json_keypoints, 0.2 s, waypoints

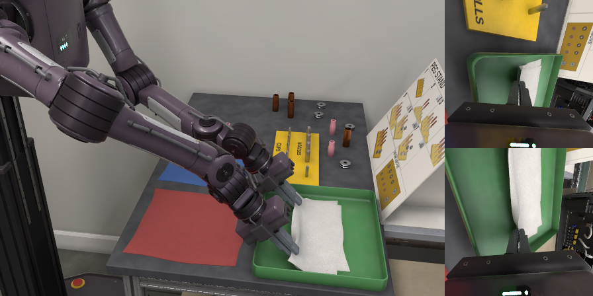R 660 -193 859, 67 0 -75, 75 0 67, 2. L 660 -18 859, 67 -1 -74, 74 0 67, 2. Base. Camera 654 -1038 1604, -14 85 -51, 99 16 -1
{"right": {"points": [579.9, -193.4, 948.8, 651.5, -193.3, 851.8, 668.1, -193.3, 866.7]}, "left": {"points": [579.5, -17.4, 948.4, 668.0, -18.4, 866.6, 651.5, -18.3, 851.8]}, "base": [0.0, 0.0, 0.000]}

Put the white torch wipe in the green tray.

{"right": {"points": [579.4, -193.1, 949.3, 645.7, -193.7, 847.5, 673.5, -193.5, 872.5]}, "left": {"points": [579.5, -18.1, 949.4, 673.5, -19.1, 872.5, 645.8, -18.9, 847.6]}, "base": [-0.1, 0.1, 0.000]}
